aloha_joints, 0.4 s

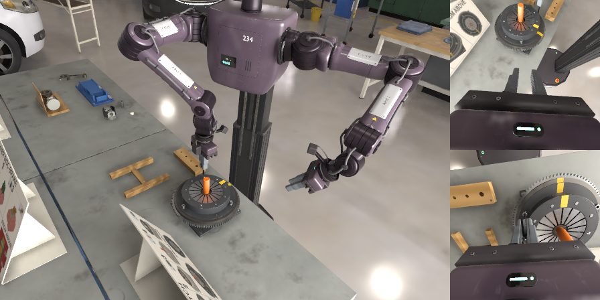R joints 96 7 -130 114 -51 -10 -143, 307 -32 140, 0 0 -100, 42 91 0, 6. L joints 60 92 -81 106 -58 36 17, 359 327 252, 0 -67 -74, -100 0 0, 24. Torso joints 884. Base. Camera 1138 446 951, -72 -34 -61, -46 89 5
[1.044, 1.601, -1.409, 1.852, -1.020, 0.629, 0.289, 0.22, 1.672, 0.122, -2.270, 1.993, -0.898, -0.175, -2.503, 0.05, 0.884, 0.000, 0.000, 0.000]

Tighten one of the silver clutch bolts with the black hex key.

[1.045, 1.601, -1.409, 1.853, -1.019, 0.628, 0.290, 0.22, 1.662, 0.121, -2.278, 1.984, -0.891, -0.182, -2.508, 0.00, 0.884, 0.000, 0.000, 0.000]
